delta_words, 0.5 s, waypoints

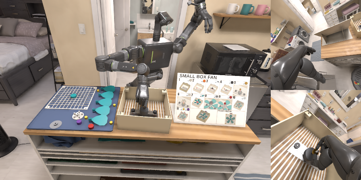R 72 567 695, 0 100 0, -1 0 -100, 9, tips 18 29 107, 18 63 109, 6 44 66, -10 41 59, -22 41 54. L 500 198 1160, 0 100 0, -40 0 92, 96, tips 15 12 123, 21 -106 124, 4 -106 125, -13 -107 122, -28 -104 102. Base. Camera 640, 2 55 84, 100 -3 0

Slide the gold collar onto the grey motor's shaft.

R down 14 close 9t499502498i501495497m500500499r500500499l500500500 L right 0 B500500500
